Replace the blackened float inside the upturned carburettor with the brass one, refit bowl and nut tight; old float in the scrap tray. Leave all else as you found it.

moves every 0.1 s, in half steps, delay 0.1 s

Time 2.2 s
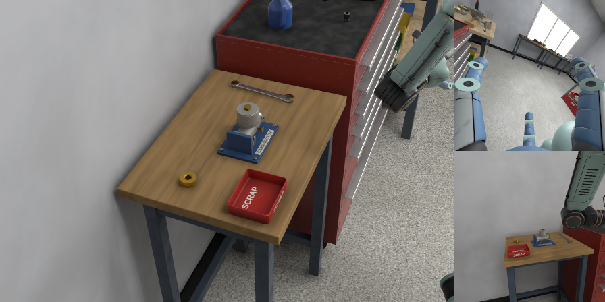C541 R633698567570507571571504429142t500418647i571541647m429541647e629618505

hold
B503499500
B512496500
B523491500
B535487500
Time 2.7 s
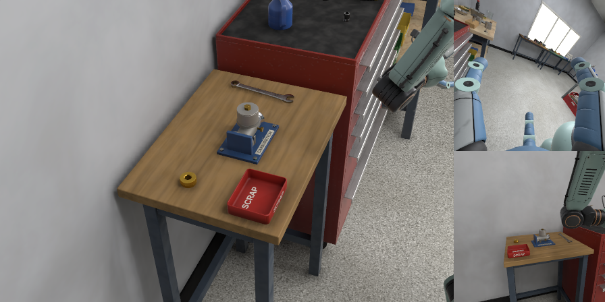C541 R629697568570507571571505430142t500418647i571541647m429541647e624618507

B545483499
B552480499
B557478499
B559478500
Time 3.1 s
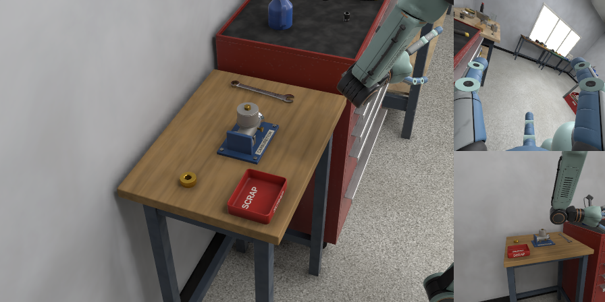C541 R606697574570507571571504429142t500418647i571541647m429541647e601618513

B560478500
B559478499
B553480499
B547482500
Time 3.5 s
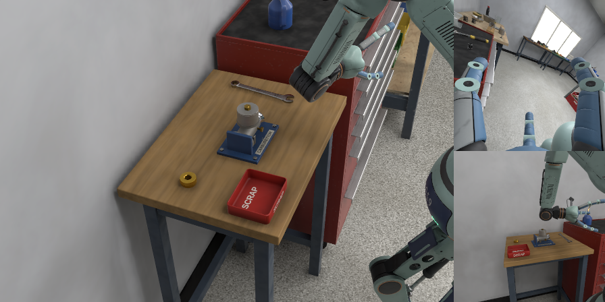C541 R580698582571507571570504429142t500418647i571541647m429541647e576618521

B538485500
B528489500
B516494500
hold
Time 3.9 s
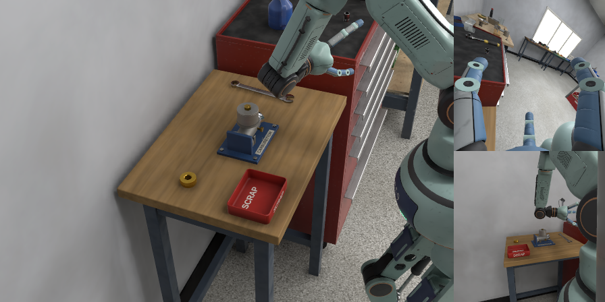C541 R566698586571507571570504429142t500418647i571541647m429541647e562618525

hold
hold
hold
hold
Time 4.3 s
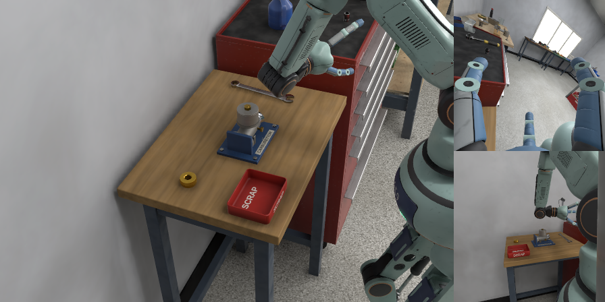C541 R567697586570507571570504429142t500418647i571541647m429541647e562618524

hold
hold
hold
hold
